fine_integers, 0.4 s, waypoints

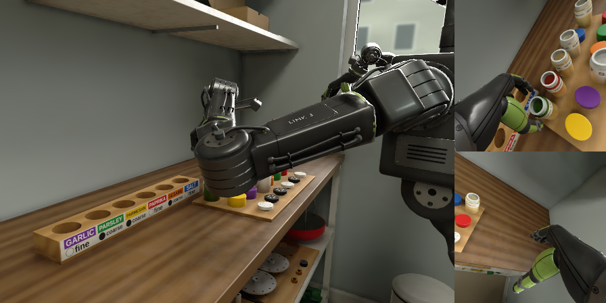R 453 -369 255, 0 -1 -100, 100 0 0, 96, tips 15 -12 123, 21 106 124, 4 106 125, -13 107 122, -28 104 102. L 512 229 116, 0 0 -100, -93 36 0, 64, tips 15 -7 124, 24 -86 125, 6 -87 125, -10 -40 66, -21 -39 60. Base. Camera -132 811 333, 69 -69 -21, -70 -71 2
45265,-36851,25542,22188,22215,-104,9600,1495,-1203,12306,2111,10564,12424,395,10632,12533,-1254,10668,12163,-2814,10435,10223,51238,22891,11646,-17834,25849,-42,6383,1511,-748,12434,2355,-8606,12534,584,-8656,12532,-1006,-3985,6571,-2136,-3912,5960,0,0,0

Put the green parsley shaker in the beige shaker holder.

45284,-36831,25560,22188,22209,-112,9600,1492,-1200,12307,2113,10562,12425,393,10631,12533,-1256,10666,12164,-2815,10434,10224,51339,22759,8212,-17784,25777,93,4988,1514,-1370,12433,2354,-7814,12533,581,-7862,12534,-1013,-3986,6565,-2104,-3907,6026,-1,3,0
